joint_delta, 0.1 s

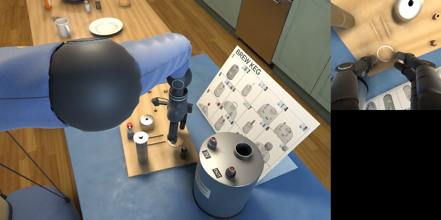R joints 101 19 -122 91 -62 9 98, 812 -64 64, 0 0 -100, 44 90 0, 48, tips 0 -36 176, 15 35 178, -15 34 178. Torso joints 784. Base. Camera 651 -658 845, 13 67 -73, 98 -19 0

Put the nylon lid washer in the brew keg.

R498499500498501499499501t500500500i500499500m500500500 B500500500
